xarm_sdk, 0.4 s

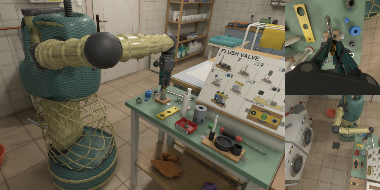R 617 69 125, 0 0 -100, -66 75 0, 16. Camera 880 -894 587, -33 81 -48, 92 40 3
arm.set_servo_cartesian([617.2, 69.4, 125.2, 179.9, 0.0, -138.9])
arm.set_gripper_position(118)

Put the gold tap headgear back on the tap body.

arm.set_servo_cartesian([618.4, 69.0, 124.5, 179.7, 0.0, -146.6])
arm.set_gripper_position(0)
